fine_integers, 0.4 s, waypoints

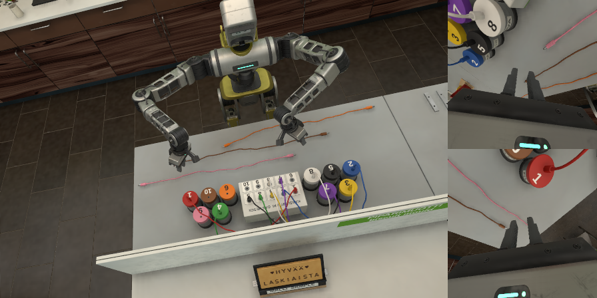R 481 -370 202, 10 -26 -96, 84 -49 22, 21. L 463 165 177, 9 35 -93, -84 -47 -26, 21. Base. Camera 1112 -72 1351, -50 -7 -86, 14 98 -17
48064,-37019,20228,24957,14017,-526,2143,46349,16488,17660,-24235,13601,1355,2144,0,0,0

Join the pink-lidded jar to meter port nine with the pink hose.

44264,-51757,15855,21005,15767,-5108,2143,45632,14989,16647,-23121,14297,2572,2144,1,-1,-1
